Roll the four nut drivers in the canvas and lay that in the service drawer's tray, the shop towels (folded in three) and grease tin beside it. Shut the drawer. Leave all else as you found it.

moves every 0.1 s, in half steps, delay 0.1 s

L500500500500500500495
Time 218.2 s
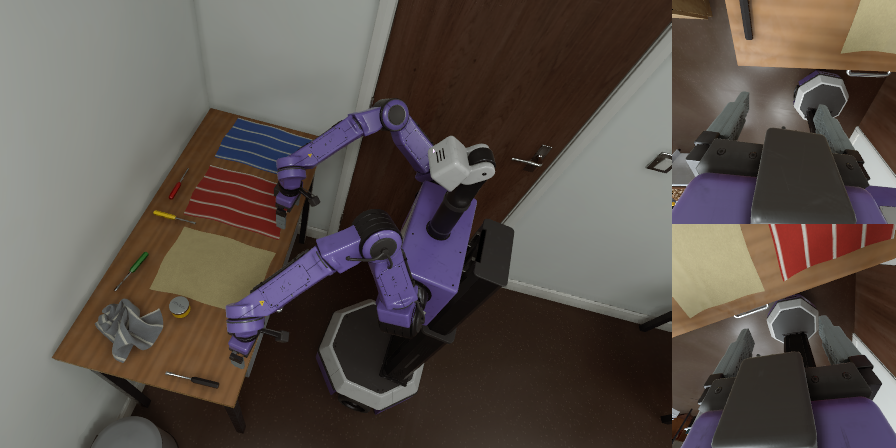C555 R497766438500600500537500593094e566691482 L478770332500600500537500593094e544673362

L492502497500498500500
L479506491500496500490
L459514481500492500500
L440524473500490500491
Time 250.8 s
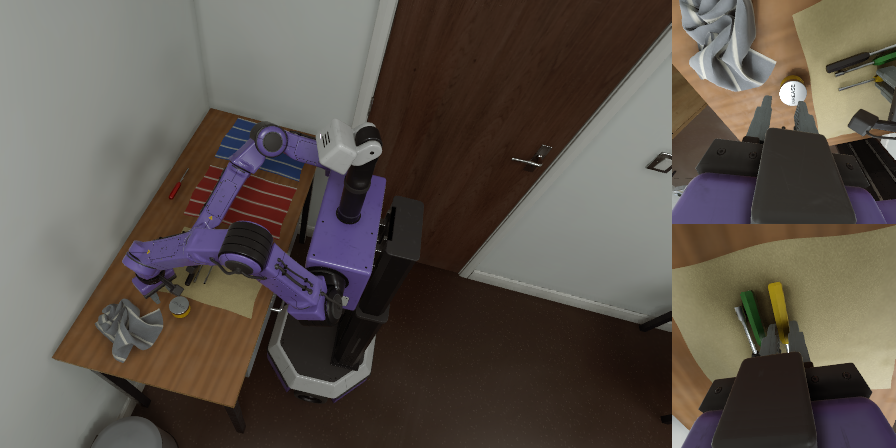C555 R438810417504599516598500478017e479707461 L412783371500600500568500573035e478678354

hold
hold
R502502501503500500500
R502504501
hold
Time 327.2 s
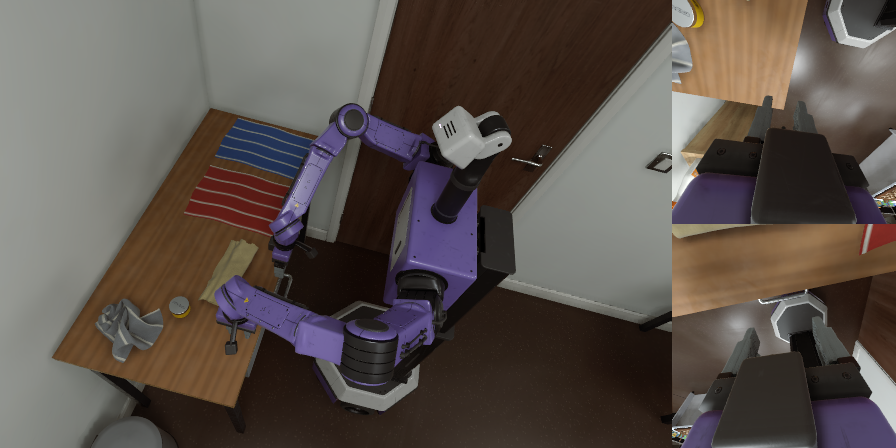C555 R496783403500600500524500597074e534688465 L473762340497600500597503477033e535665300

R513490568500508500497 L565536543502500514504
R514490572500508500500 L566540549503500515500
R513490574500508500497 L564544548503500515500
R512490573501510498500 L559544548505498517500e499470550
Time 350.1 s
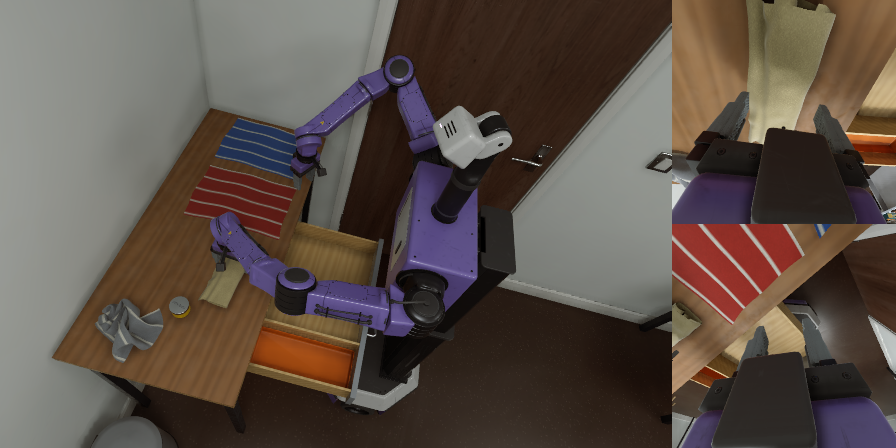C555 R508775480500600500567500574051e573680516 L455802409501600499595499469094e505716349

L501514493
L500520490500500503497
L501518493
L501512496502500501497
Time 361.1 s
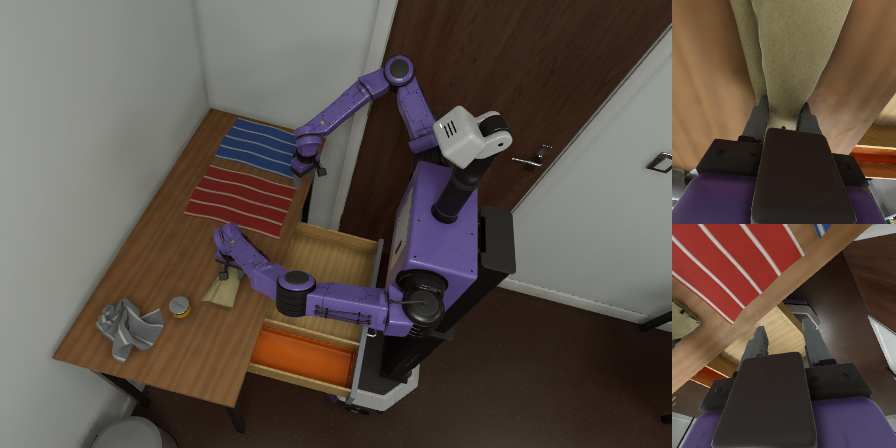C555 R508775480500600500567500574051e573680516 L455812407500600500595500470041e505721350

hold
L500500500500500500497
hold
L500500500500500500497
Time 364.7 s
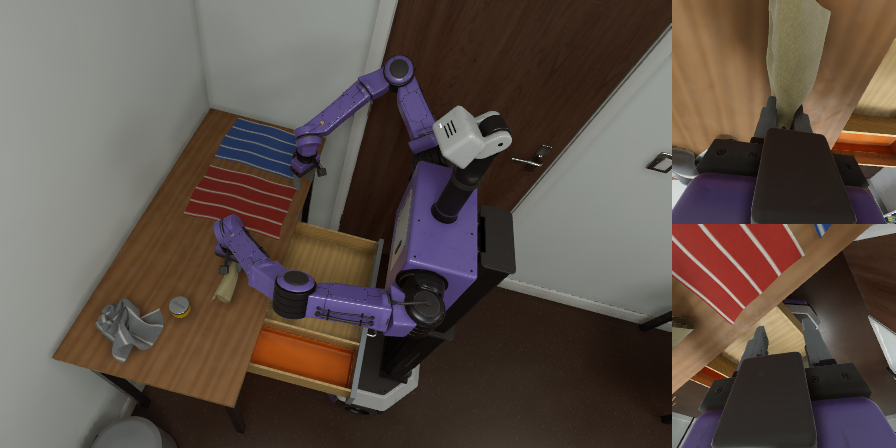C555 R508775480500600500567500574051e573680516 L457801406499600500595501470023e504712345

hold
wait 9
L504498498
L505496497500498500500
L511494493500496500500
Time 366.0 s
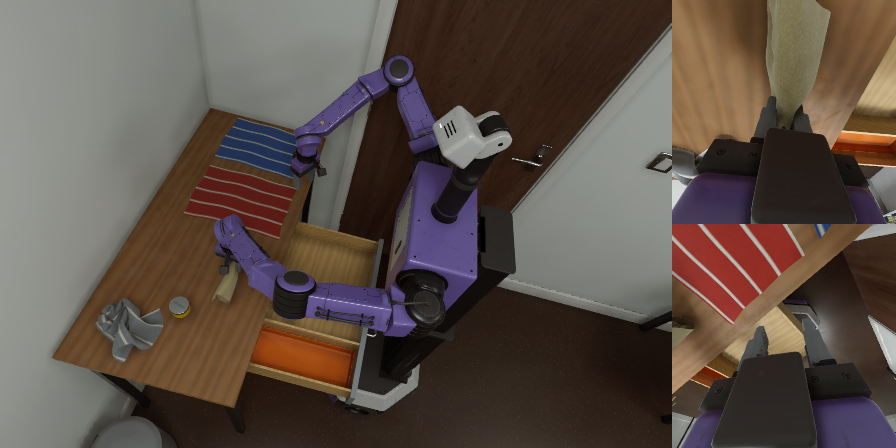C555 R508775480500600500567500574051e573680516 L457801406499600500595501470023e504712345

L514494488500494500500
L522492484501490498500e497488475
L526492480500488497500e499488469
L533490475500484497500
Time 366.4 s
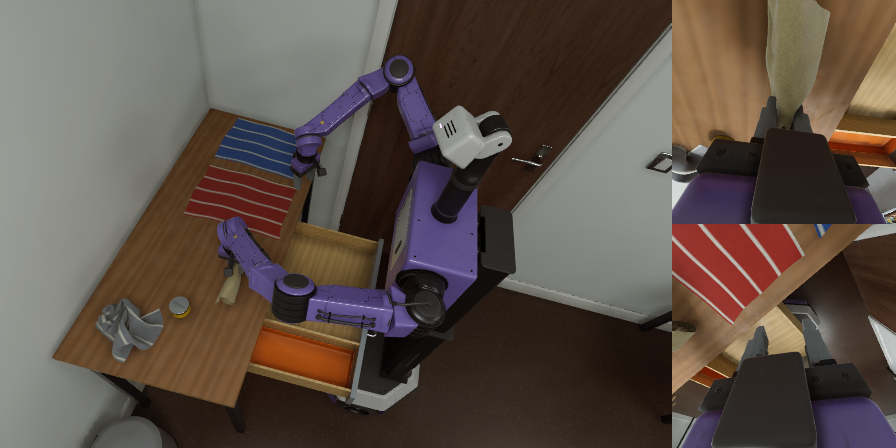C555 R508775480500600500567500574051e573680516 L460800404499600500597501474023e504710342

L538488471498482499500
L543488468500480500500
L547488463498478499500
L549492460500474497500
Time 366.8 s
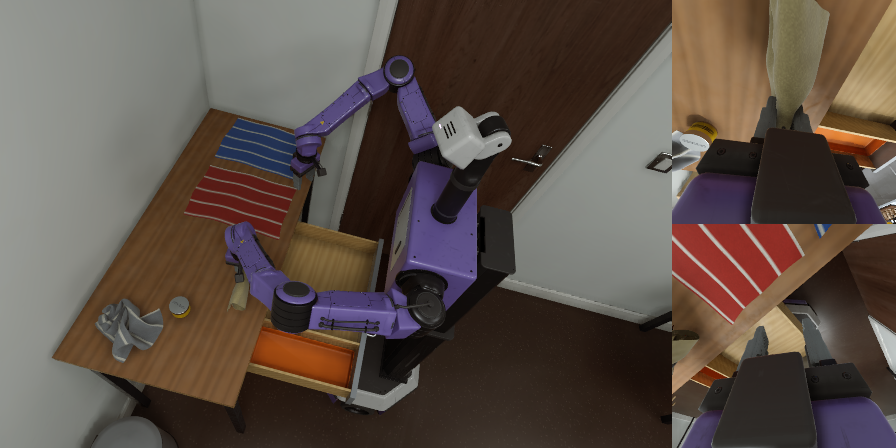C555 R508775480500600500567500574051e573680516 L467798399499600500599501485023e504705335

L548494459500472497500e507476455
L545496459498470499500
L542498459500470500506
L542500459500468500500
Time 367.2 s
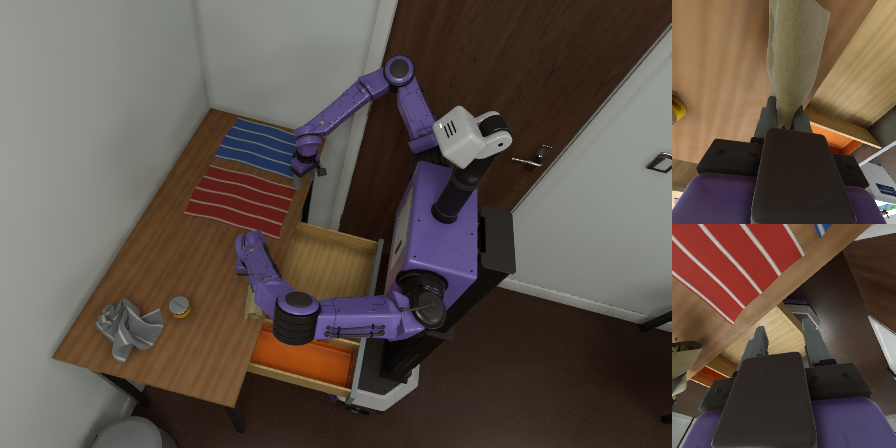C555 R508775480500600500567500574051e573680516 L475797392500600500600500503023e505700327

L540500458500468500500
L539498460498466499500
L538498458498466499500
L536500460500466497500e514486463
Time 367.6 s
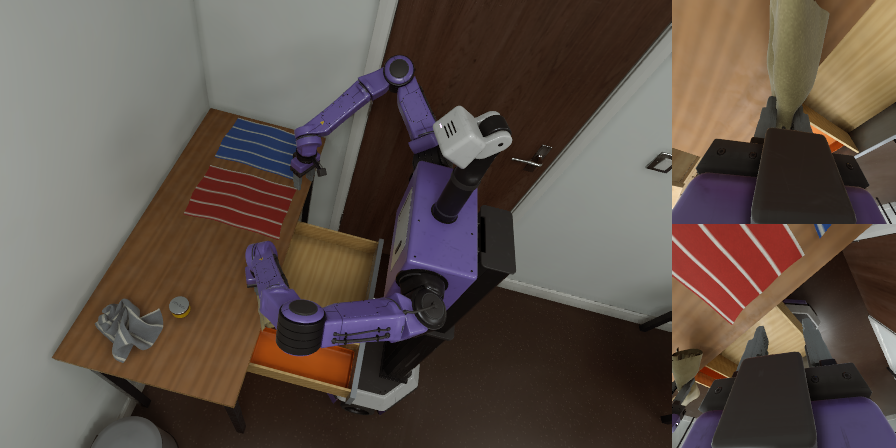C555 R508775480500600500567500574051e573680516 L482797384500600500597500524023e507695320

L535500459501466498500
L533500457500466500500
L533500457500464500500
L535500459498464499500
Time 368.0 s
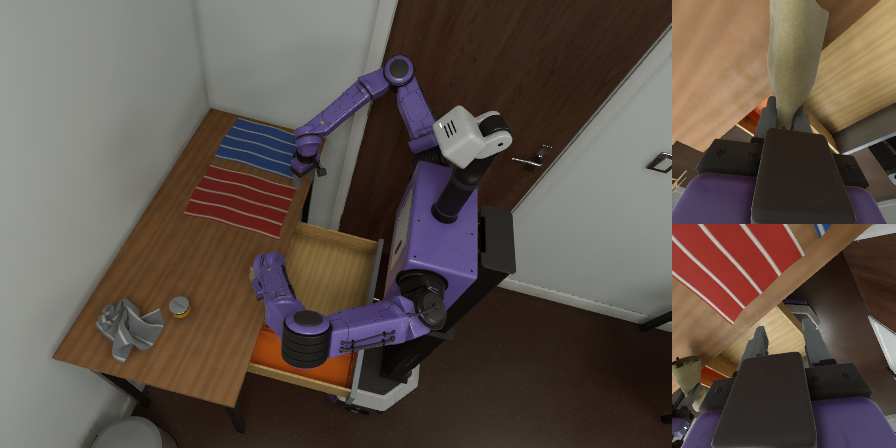C555 R508775480500600500567500574051e573680516 L488797376500600501590500544022e510693313

L535502462498464499506
L535502462498466499506e517490468
L535502462500466500500e520492465
L536502460500466500500e521494463
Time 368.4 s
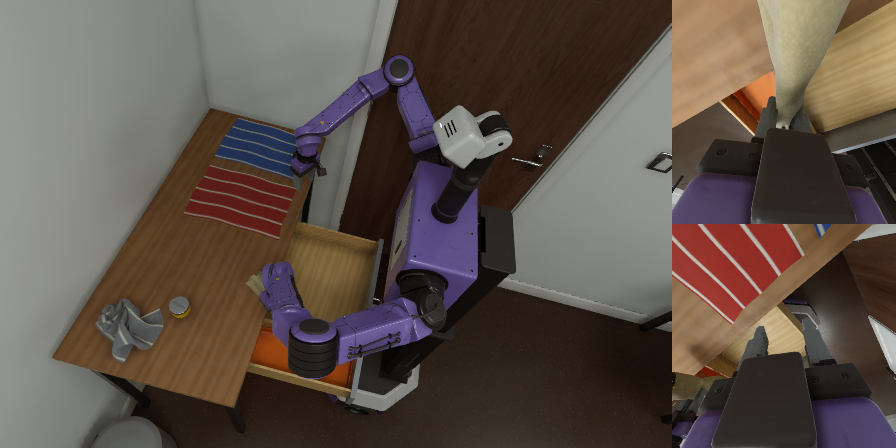C555 R508775480500600500567500574051e573680516 L495798369500600500577500563022e513689308

L538502458498464499506
L539502460498466499500
L541502461500466500500
L544504460500468500500
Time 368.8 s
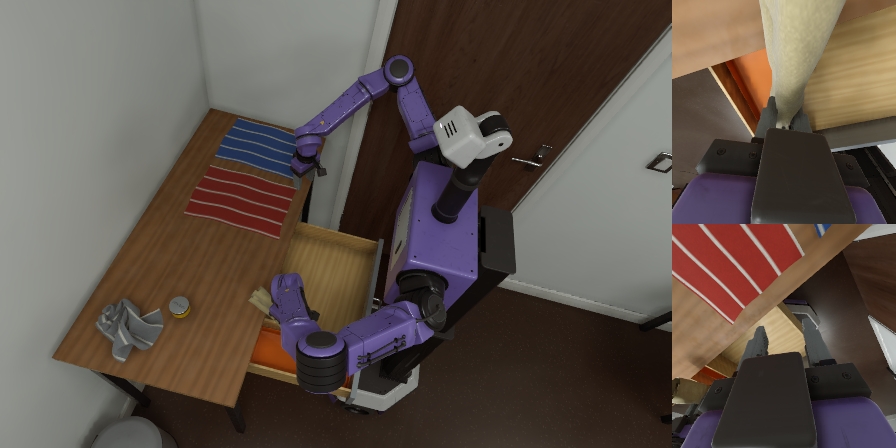C555 R508775480500600500567500574051e573680516 L501798362500600500562500579022e517688302

L548506459500468500500e529500459
L553508455498466499506e530504458
L557514453498464499506e533510455
L560520456498464499506
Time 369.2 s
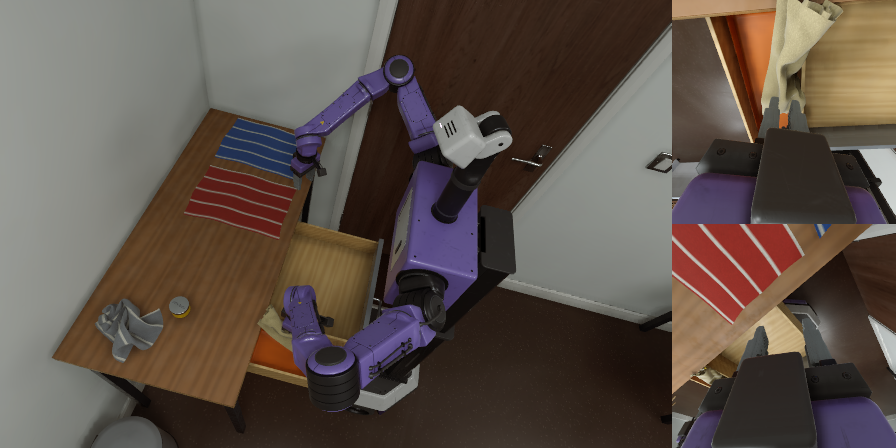C555 R508775480500600500567500574051e573680516 L510799354500600500543500590014e523688294

L548520464500474500506
L528512481500486500506
L509504495500496500506
L502500501498500499506
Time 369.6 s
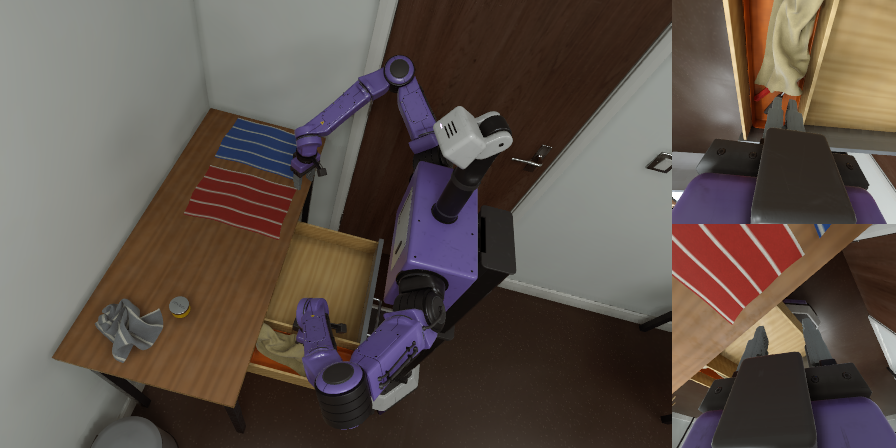C555 R508775480500600500567500574051e573680516 L518802348500600500529500596006e528690288

L499500502500500500506
L500500500500500500506
L500500500500500500506
L501500498500500500490
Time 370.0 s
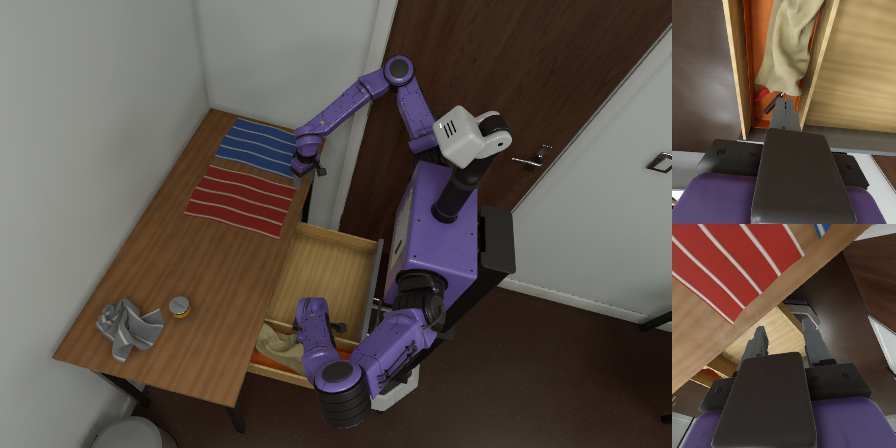C555 R508775480500600500567500574051e573680516 L518802349500600500529500596000e527690288

L505508497500498500540
L517528488500494500540
L530548478500490500540
L536560470500488500540
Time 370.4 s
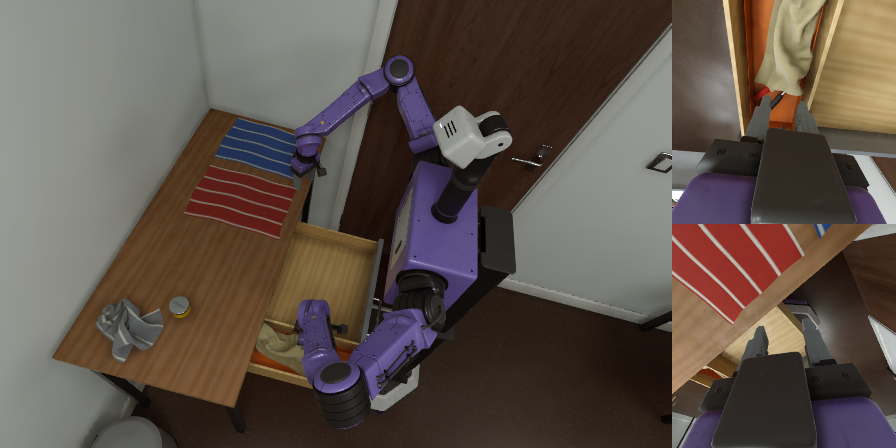C555 R508775480500600500567500574051e573680516 L519805347500600500527500596046e527691288

L534554473500490500540
L521534483500494500518
hold
L500502500
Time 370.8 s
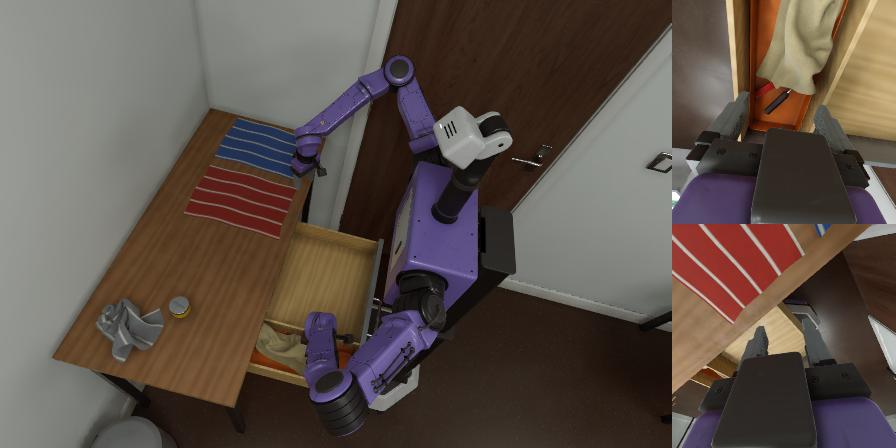C555 R508775480500600500567500574051e573680516 L525814343501600500522500598094e527697286

hold
hold
L500500500500504500500
L500500500500508500500e502504497
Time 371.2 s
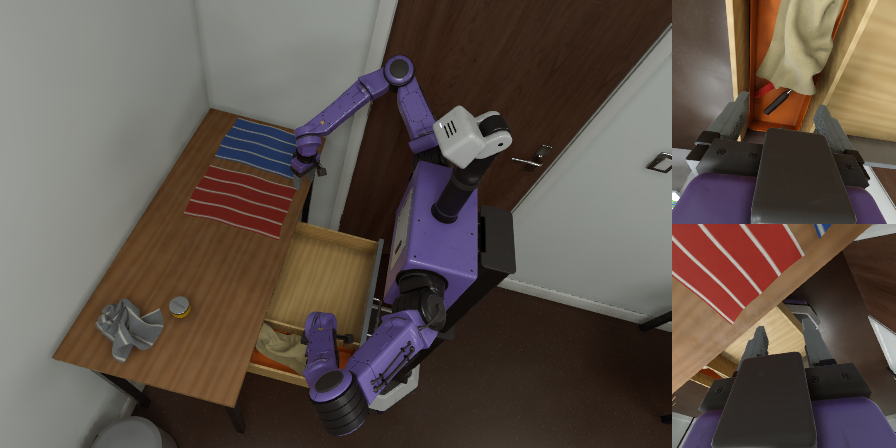C555 R508775480500600500567500574051e573680516 L525814343500600500522500598094e527697286

L497498500500516500500e501500498
L497498500500524500494
L494498501499534502500
L494498501500542500491
